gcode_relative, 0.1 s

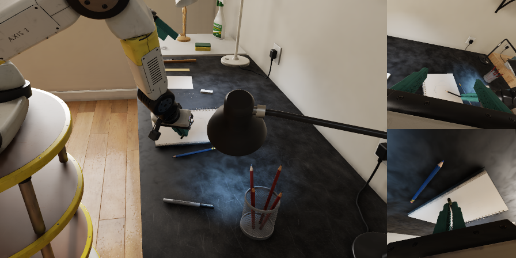R 618 100 50, 36 53 -77, -88 47 -9, 7. L 594 317 308, 72 -48 -50, -41 -88 24, 110. Camera 486 -770 613, 16 83 -53, 99 -16 4

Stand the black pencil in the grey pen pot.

T1 G91 G1 X-4.0 Y-19.0 Z12.0 A-2.6 B-3.5 C3.8 S4.9
